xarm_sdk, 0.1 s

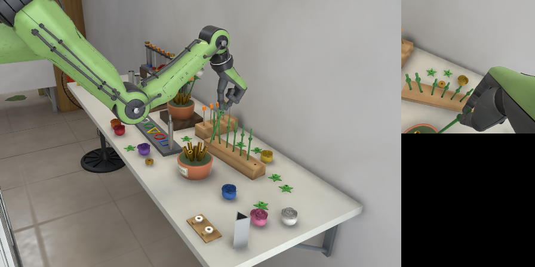R 592 -142 1083, -22 13 -97, 96 -15 -24, 0, tips 15 40 124, 16 55 125, 7 45 63, -10 43 56. Base. Camera 18 -977 1492, 45 77 -45, 87 -50 2
arm.set_servo_cartesian([591.8, -141.7, 1082.6, -166.2, -5.0, 79.9])
arm.set_gripper_position(0)
arm.move_thumb(14.9, 39.6, 124.5)
arm.move_index(16.5, 55.3, 125.5)
arm.move_middle(6.6, 44.9, 62.9)
arm.move_ring(-10.3, 43.0, 55.7)
base.move(0.0, 0.0, 0.0)

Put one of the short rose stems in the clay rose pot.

arm.set_servo_cartesian([585.9, -135.8, 1078.6, -165.0, -5.4, 80.0])
arm.set_gripper_position(4)
arm.move_thumb(17.3, 51.5, 120.5)
arm.move_index(18.2, 44.0, 121.4)
arm.move_ring(-10.2, 42.2, 56.2)
